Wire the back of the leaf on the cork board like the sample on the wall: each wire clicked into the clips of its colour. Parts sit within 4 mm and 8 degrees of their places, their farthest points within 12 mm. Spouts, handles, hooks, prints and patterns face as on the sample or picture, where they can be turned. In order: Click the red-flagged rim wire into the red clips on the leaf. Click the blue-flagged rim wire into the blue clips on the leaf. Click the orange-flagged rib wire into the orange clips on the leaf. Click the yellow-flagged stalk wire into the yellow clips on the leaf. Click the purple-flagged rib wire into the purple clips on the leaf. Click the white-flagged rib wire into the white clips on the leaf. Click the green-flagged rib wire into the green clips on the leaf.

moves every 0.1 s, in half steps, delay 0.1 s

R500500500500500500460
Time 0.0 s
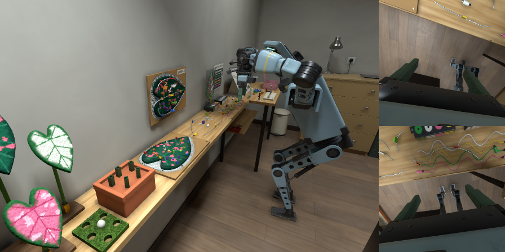C524 R599587640500600500541500591110e657549687 L576585531501600500542500591110e633544481

R495510510500502500460
R489528526501504502460
R479550550502508506460
R468568571505516511460
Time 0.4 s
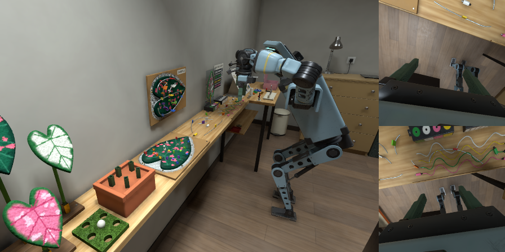C524 R597590643500600500543500590080e657551689 L576585531501600500542500591110e634544481

R463580583508522514472
R464586585509524516500
R465592581511524516500e509532537
R468598576510526514500
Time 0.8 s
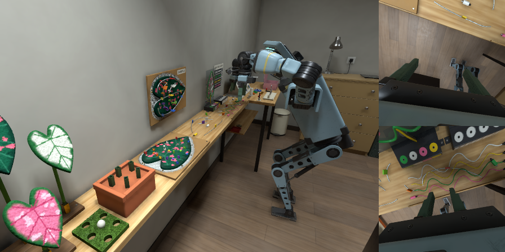C524 R590607660490599506556500583037e659559699 L576585531501600500542500591110e634544481

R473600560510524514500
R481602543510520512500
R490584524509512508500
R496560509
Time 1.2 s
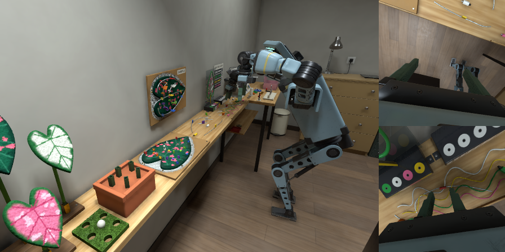C524 R584631674483597517570500571037e659567704 L576585531501600500542500591110e633544481

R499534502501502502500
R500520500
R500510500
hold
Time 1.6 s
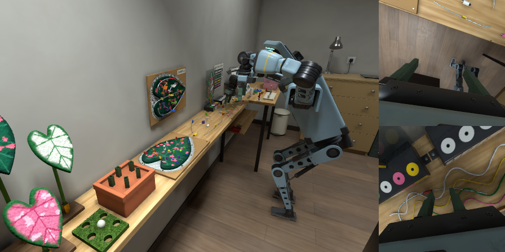C524 R584638674481597518571501570037e658572705 L576585531501600500542500591110e633544481

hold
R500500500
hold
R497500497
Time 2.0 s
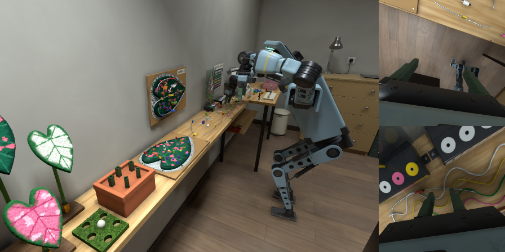C524 R584639674481597518571501570037e658572705 L576585531501600500542500591110e633543481

R477500486499498498500
R455500475501496498500
R448500469502494499500
R452500472500494500500
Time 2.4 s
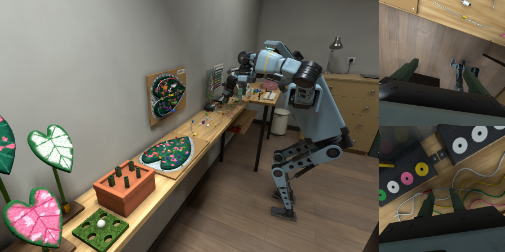C524 R577639671482597518570499572037e654573700 L576585531501600500542500591110e634543481

R468500482
R483500490
R491498496
hold
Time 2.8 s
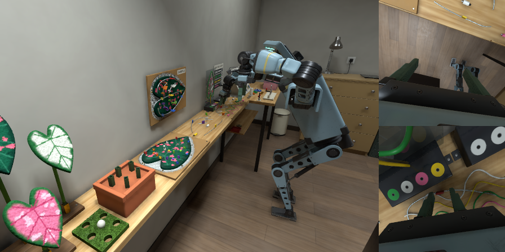C524 R571639667482597517568499573037e649576693 L576585531501600500542500591110e633543481

R498500501
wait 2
R499512496
R498524494501502502500
R499528496
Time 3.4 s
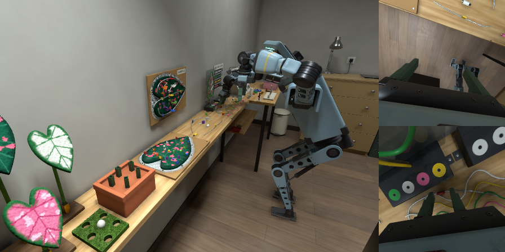C524 R570640667482597518568500573037e649576692 L576585531501600500542500591110e634543481

R499524498e498506499
R500518500e498502499
R500512500
hold
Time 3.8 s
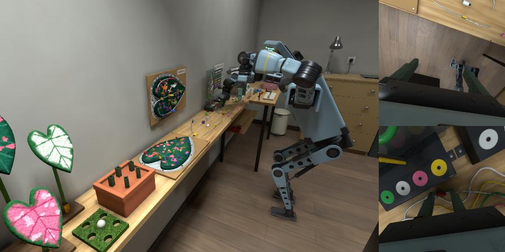C524 R570645666481597518569500572037e648578692 L576585531501600500542500591110e633543481

hold
R500500500500500500462
hold
hold
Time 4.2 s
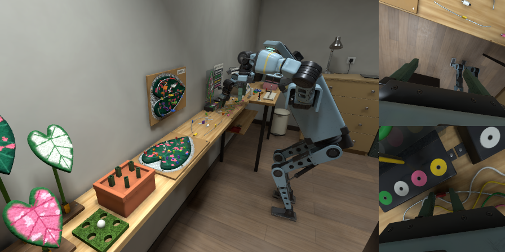C524 R570646666481597518569500572028e648578692 L576585531501600500542500591110e634544481

hold
hold
hold
R500474500
R502450499
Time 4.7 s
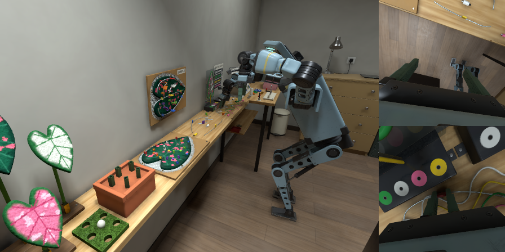C524 R570646666481597518569500572021e648578692 L576585531501600500542500591110e634544481

R510432493
R527432486
R554440472
R578458459
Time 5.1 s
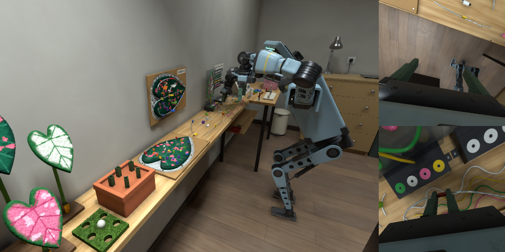C524 R575631664481596518569500572021e650571693 L576585531501600500542500591110e634544481

R588476452e530460525
R586490452e523468516
R567498464e518480513
R543502477e510490507
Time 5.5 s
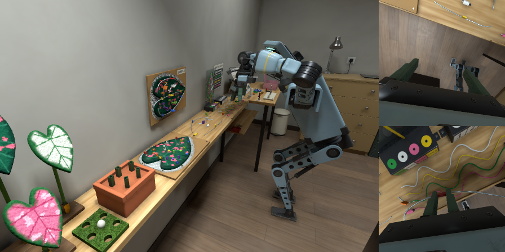C524 R593626654480596518569500573021e657562698 L576585531501600500542500591110e633544481

R521502488
hold
hold
hold
hold
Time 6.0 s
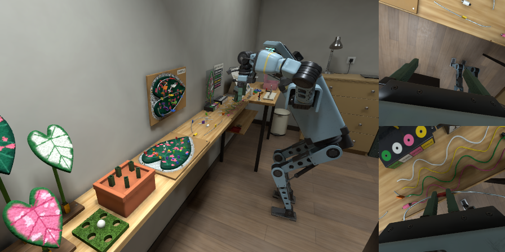C524 R597626652481597518569500572021e658561699 L576585531501600500542500591110e633544482

B501502501
B502504502
B502506502
B503508503
B504511504
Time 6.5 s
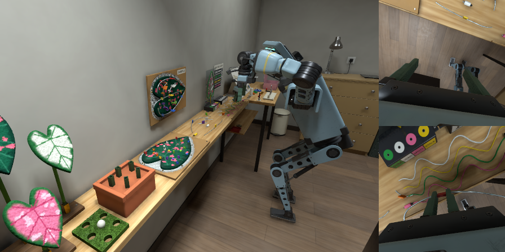C524 R595626650481597518569500573021e656561698 L575585529501600500542500591110e633544480

B505513505
B505514505
B506516506
B507518507
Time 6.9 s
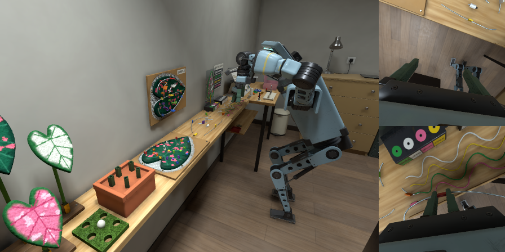C524 R590627645481597518568500574021e651561693 L572585523501600500540500591110e630544475

B507520508
B508522509
B509524509
B509525510
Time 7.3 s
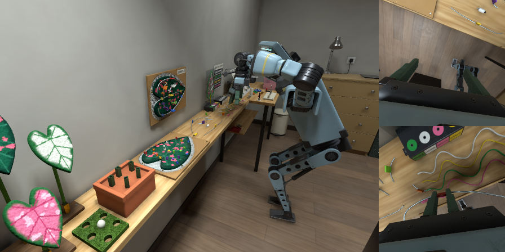C524 R583626635480597517566500575021e642561685 L567585513501600500538500592110e627544466

B510526510
B510528511
B511530512
B512531512
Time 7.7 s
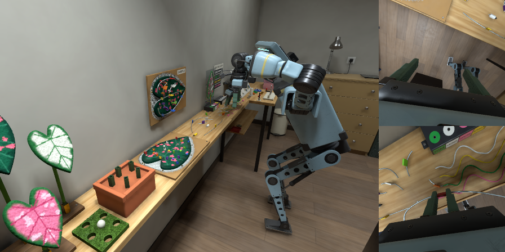C524 R573626622480597517563500577021e630561673 L561585500501600500535500594110e622544455

B512532512
B512534513
B512535514
B513536514
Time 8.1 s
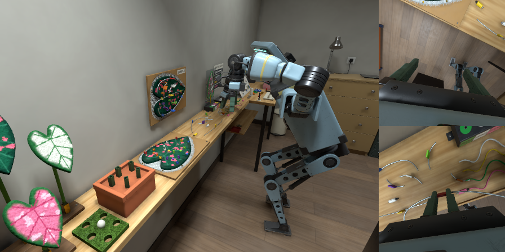C524 R561627606479597516560500580021e616561659 L554585483501600500532500595110e616544440

B514537514
B514537514
B514538515
B514539515
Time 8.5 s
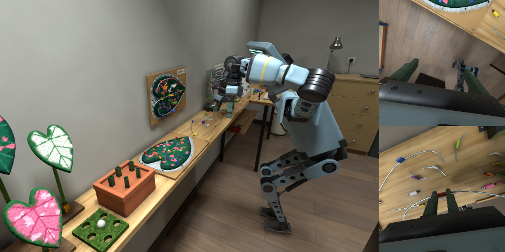C524 R548627587479597515557500582021e601561643 L546585464501600500527500596110e611544424

B514540515
B514540516
B515540516
B515540516
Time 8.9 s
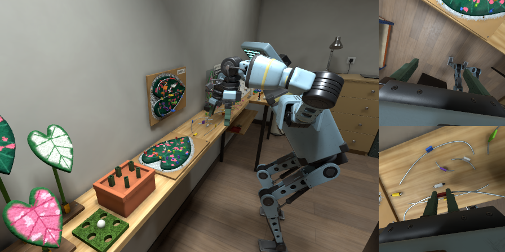C524 R537626568478597514553500585021e586561624 L541585445501600500524500597110e606544406

B514540515
B514540515
B515540515
B515540516
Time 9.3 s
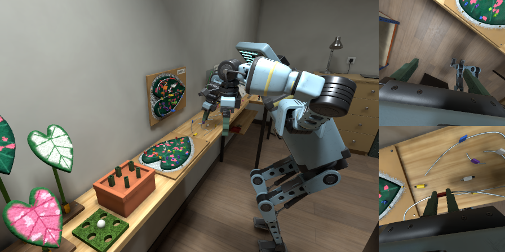C524 R524626543477597513549500587021e572561604 L534585421501600500518500598110e602544387

B514540516
B514539515
B514538515
B514538515
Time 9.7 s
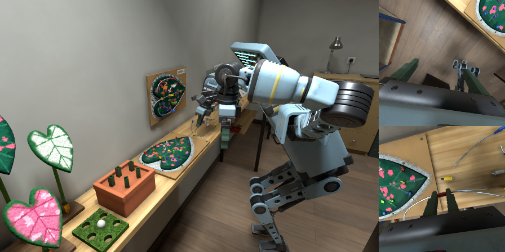C524 R513626521477597512545500590021e558561584 L529585399501600500513500599110e599544369

B514537514
R500500500 B513536514
B512535514
B512534513
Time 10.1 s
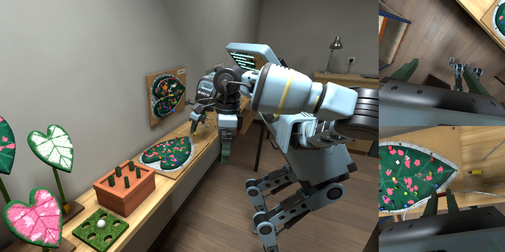C524 R504627499476597511540500591021e546561564 L526585378501600500509500600110e596544351

B512533512
B512531512
B511530512
B511529511
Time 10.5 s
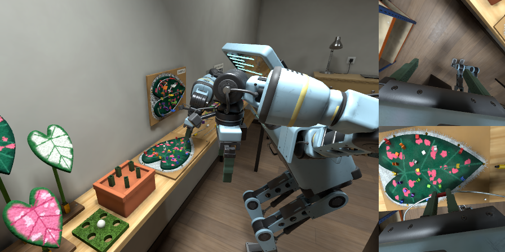C524 R497627480476597510537500593021e537561547 L523585360501600500505500600110e595544336

B510527511
B509526510
B509524509
B509522508
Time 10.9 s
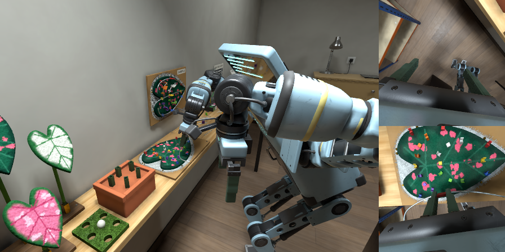C524 R492627464476597509534500594021e529561531 L522585345501600500502500600110e595544323

B508520508
B507519508
B506517507
B505515506
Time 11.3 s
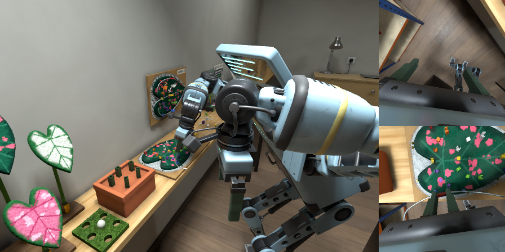C524 R488627453475597508532500595021e523561520 L521585334501600500500500600110e594544313

B504513505
B504510504
B504508503
B503507502
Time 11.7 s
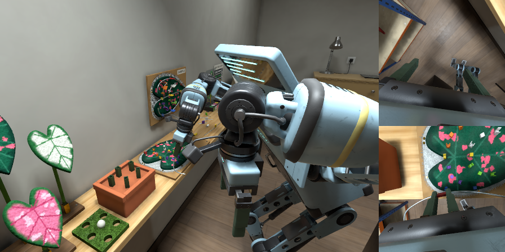C524 R486626443475597508530500595021e520561513 L521585325501600500498500600110e594544307

B502505502
hold
hold
hold
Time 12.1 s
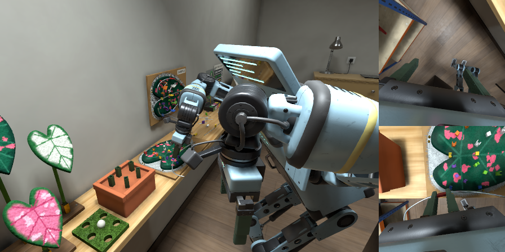C524 R485626440475597508529500596021e519561510 L521586323501600500497500600110e594544304

R487500520500502500500
R471500544500506500500
R456500571498514501500
R443500591498522501500
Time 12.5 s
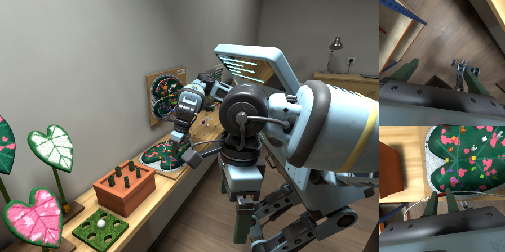C524 R482626445475596508531500595021e519562513 L521585323501600500497500600110e594544304

R436500604500526500500
R435502606502528499500e511510545
R435502606500528500500e512508540
R436502604500528500500e510512537
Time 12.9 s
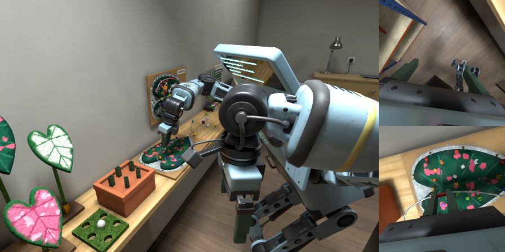C524 R469627467477597512548500588021e522565525 L521585323501600500497500600110e594544304

R445508591500522500500e505514526
R456516571502514499500
R474522541501508502500
R488524518
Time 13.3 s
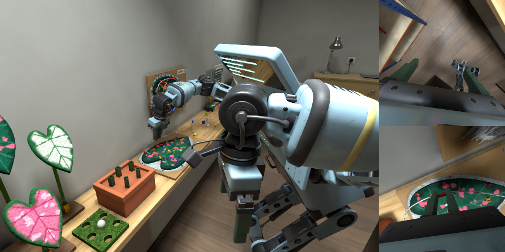C524 R457629486480597516562500578021e523568531 L521585323500600500497500600110e594544304

R497518505500500500500
R500512500
R499508498
hold
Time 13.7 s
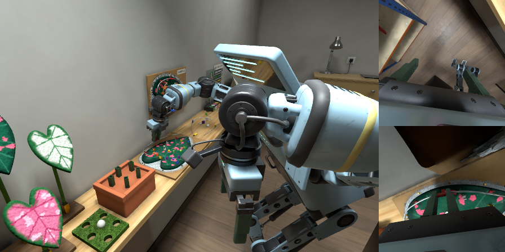C524 R455633489480597516563500578021e523570532 L521585323501600500497500600110e594544304

hold
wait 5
R502506499
R502512501
R501516504
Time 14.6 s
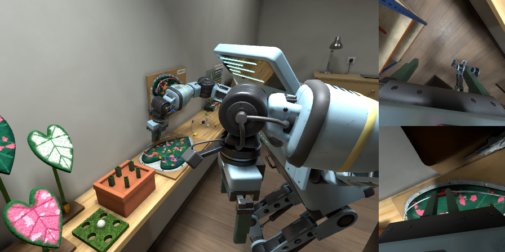C524 R455634488480597516563500578021e522570532 L521585323501600500497500600110e594544304

R501514502
R500516500
R500516500
R500518500
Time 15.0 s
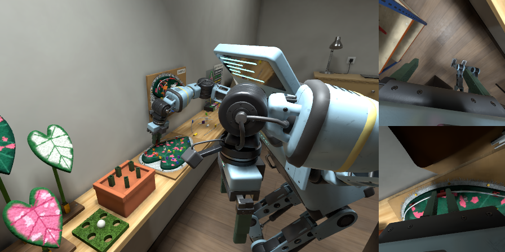C524 R455636489480597516563500578021e522572532 L521585323501600500497500600110e594544304

R502520499
R502526499500500500500
R502534499
R500538500
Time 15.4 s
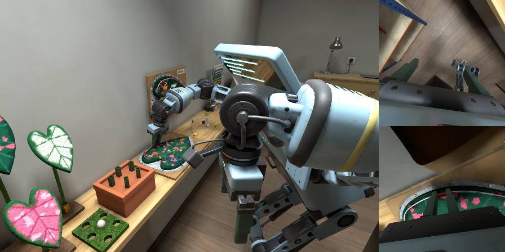C524 R455638489479596516563500577021e522573532 L521585323500600500497500600110e594544304

R502540499
R502542499
hold
hold
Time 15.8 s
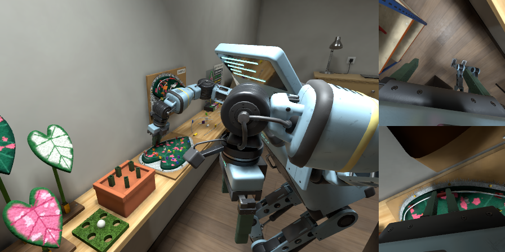C524 R455638489478596517564501577021e522573532 L521585323500600500497500600110e594544304

R502528499
R502514499
R502504499
R500498500
R500496500
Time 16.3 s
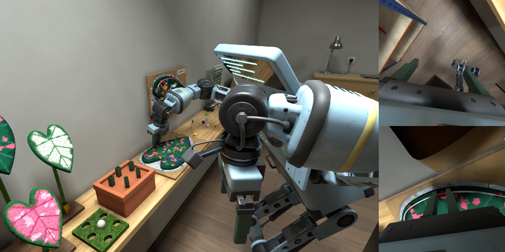C524 R455638489479596517563500577021e522573532 L521585323501600500497500600110e594544304

hold
hold
R500498500499500498510
hold
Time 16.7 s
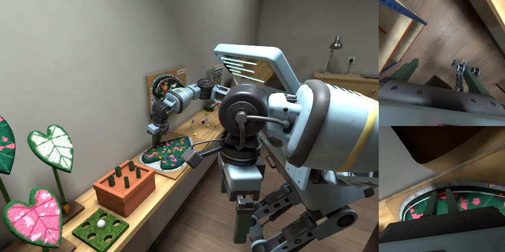C524 R455638489479596517563500577021e522573532 L521585323501600500497500600110e594544304

hold
R502498499
R502478499
R506458500500500500507
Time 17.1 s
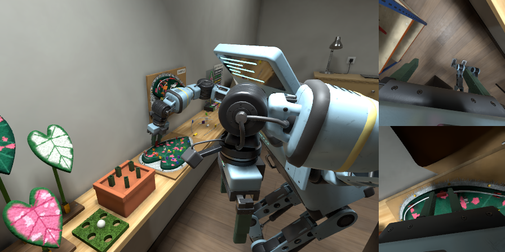C524 R456637489480597517563500577031e522573532 L521585323501600500497500600110e594544304

R526452505498498501500e518470520
R551456512498496499500e530470539
R582466524499492498500e545474562
R606480534499490498500e558484579
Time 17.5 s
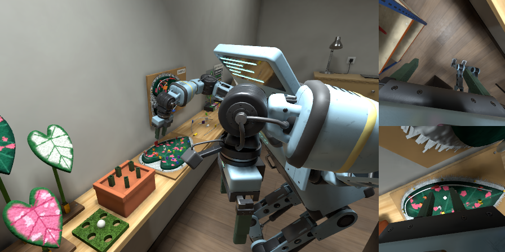C524 R461628490480597516562500578038e526567537 L521586323501600500497500600110e594544304

R613492545499490498500e569496588
R612500555499490496500e573512587
R605502568499490496500e581538593
R594502581499488496500e590550591
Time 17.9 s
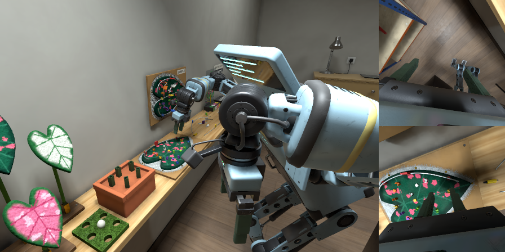C524 R485625500479597513556500583038e541566555 L521585323501600500497500600110e594544304

R581502595499488496500e601562585
R570502605499490496500e611564576
R553502614499490496500e613556559
R540502619499488496500
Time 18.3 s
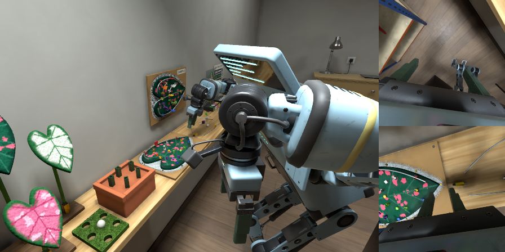C524 R504625523480597510547501588038e562579574 L521585323501600500497500600110e594544304

R527502623499488498500
R515502625499490498500
R507502625501490498500
R498504625501490498500
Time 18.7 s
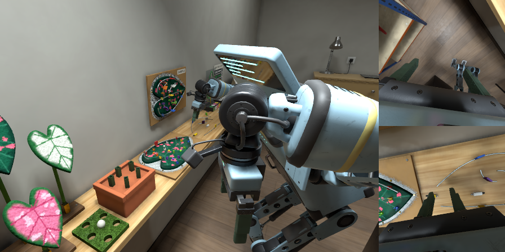C524 R509625546480598507540501591038e584589581 L521585323500600500497500600110e594544304

R492508625501490498500
R488516620501488498500
R488530597500490500500
R491542571500494500500
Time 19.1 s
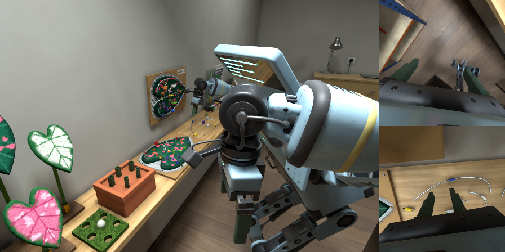C524 R508628576482598505532501595038e592593582 L521585323500600500497500600110e594544304

R493544540
R496540514
R499528502
R500514500
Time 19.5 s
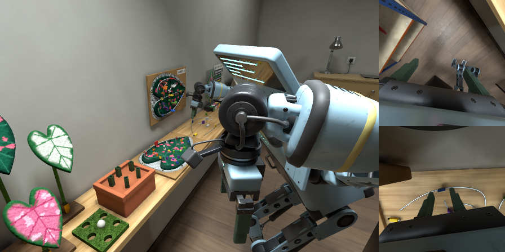C524 R507637583482598505530501595038e593594582 L521585323501600500497500600110e594544304

R500506500
R498504501
hold
hold
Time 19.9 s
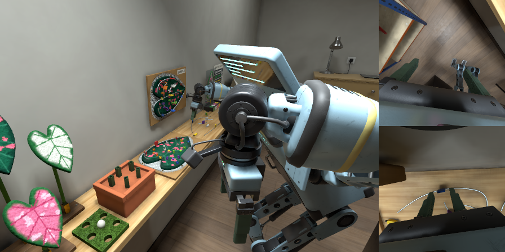C524 R507639583482598505530501595038e594594582 L521585323501600500497500600110e594544304

hold
R498512499502500501500
R493524498
R496528499
R498524501
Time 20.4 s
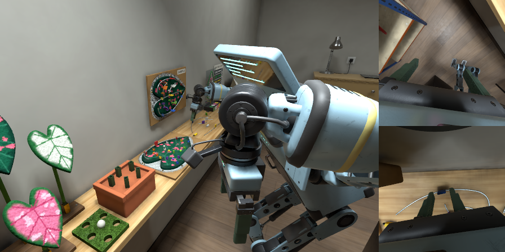C524 R506641583481598506530500595038e594594582 L521585323501600500497500600110e594544304

R500518500
R502512499
R500506500
hold
